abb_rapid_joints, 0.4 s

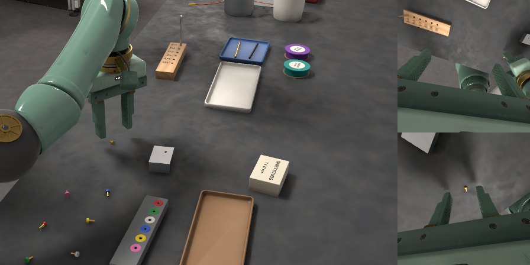R joints 79 4 -69 91 118 -138 -3, 472 35 38, -2 1 -100, -71 -70 1, 44. L joints 126 45 -91 95 153 -129 98, 526 242 242, 0 0 -100, 0 -100 0, 110. Torso joints 212. Camera 679 -782 563, -6 84 -54, 100 9 3
T_ROB_R: MoveAbsJ [79.4,3.6,-68.9,91.3,118.1,-138.1,-3.0], vmax, fine, tool0;
T_ROB_R: g_MoveTo 43.9;
T_ROB_L: MoveAbsJ [125.8,45.2,-91.0,95.0,153.3,-129.1,98.0], vmax, fine, tool0;
T_ROB_L: g_MoveTo 110.0;
Set_torso [212.5];

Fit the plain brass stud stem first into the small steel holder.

T_ROB_R: MoveAbsJ [79.0,4.0,-68.8,91.5,117.8,-138.0,-3.3], vmax, fine, tool0;
T_ROB_R: g_MoveTo 19.9;
